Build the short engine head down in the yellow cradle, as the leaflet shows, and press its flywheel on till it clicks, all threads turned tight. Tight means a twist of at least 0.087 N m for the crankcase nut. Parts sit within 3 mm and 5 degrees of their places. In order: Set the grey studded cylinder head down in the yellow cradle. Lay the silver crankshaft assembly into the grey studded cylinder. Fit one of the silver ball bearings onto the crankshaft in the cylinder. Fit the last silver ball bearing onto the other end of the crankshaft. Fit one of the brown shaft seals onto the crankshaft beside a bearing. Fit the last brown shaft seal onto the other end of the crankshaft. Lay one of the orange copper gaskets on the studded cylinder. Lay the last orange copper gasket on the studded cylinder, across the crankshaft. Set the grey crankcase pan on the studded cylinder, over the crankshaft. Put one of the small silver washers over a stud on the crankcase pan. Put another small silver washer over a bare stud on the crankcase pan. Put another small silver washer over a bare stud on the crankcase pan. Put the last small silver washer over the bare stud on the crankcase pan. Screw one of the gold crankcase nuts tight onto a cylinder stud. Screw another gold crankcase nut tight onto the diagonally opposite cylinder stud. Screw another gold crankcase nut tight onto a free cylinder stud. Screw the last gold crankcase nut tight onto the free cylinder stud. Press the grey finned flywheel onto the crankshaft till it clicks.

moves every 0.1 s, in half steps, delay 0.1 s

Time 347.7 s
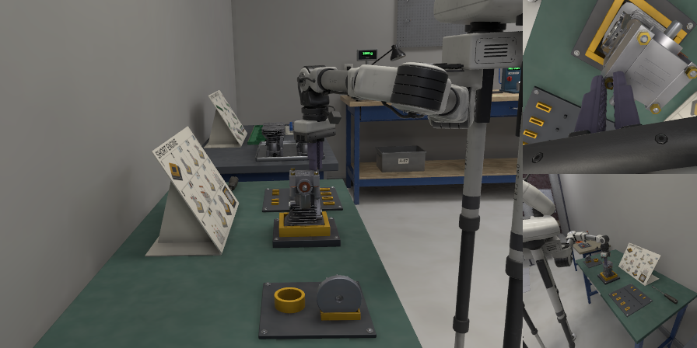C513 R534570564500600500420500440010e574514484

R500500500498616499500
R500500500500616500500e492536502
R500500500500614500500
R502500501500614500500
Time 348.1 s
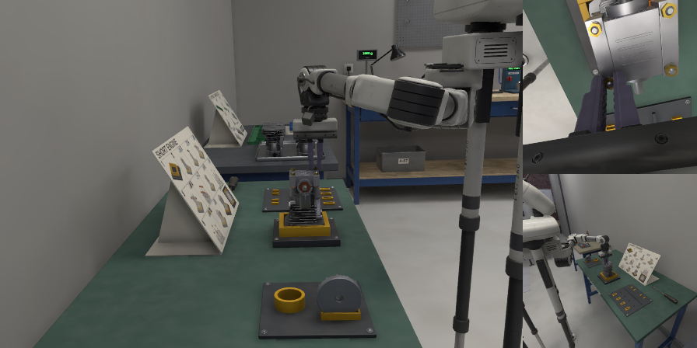C513 R534570564500600500401500517010e572521483

R502500501498616499500e500490500
R502500501498616499500
R502500501498616499500
R503500499498616499500e500502500
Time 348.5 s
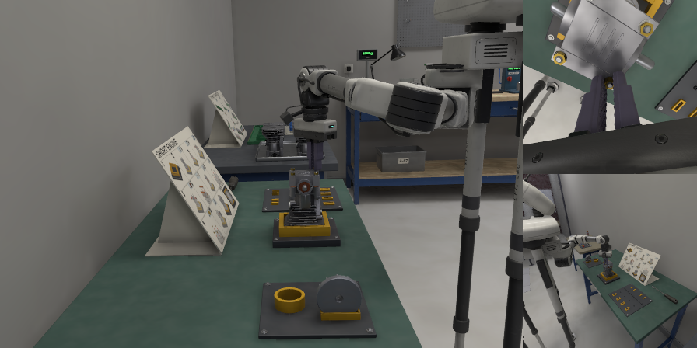C513 R533570564500600500453500588010e572524483

R501500498498616499500e504488498
R501500498498608499500
R501500498499570497500
R501500498500530500500
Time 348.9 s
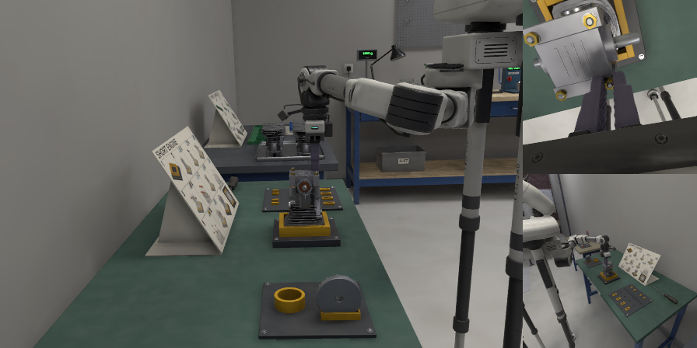C513 R533570564500600500527500596010e572524483

R501500498500506500500
hold
hold
R501500498498514499500
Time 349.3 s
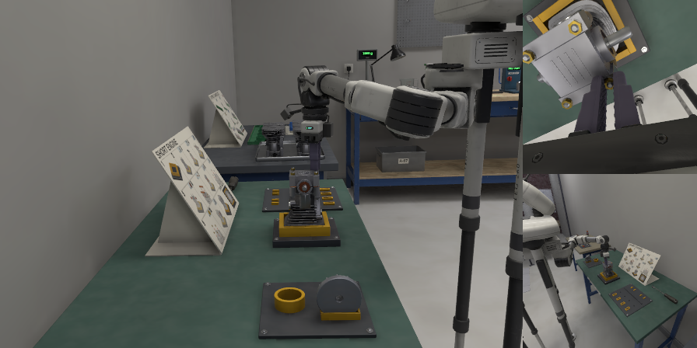C513 R533570564500600500533500594010e572524483

R501500498498532499500
R501500498498542499500
R501500498500542500500
R501500498500542500500
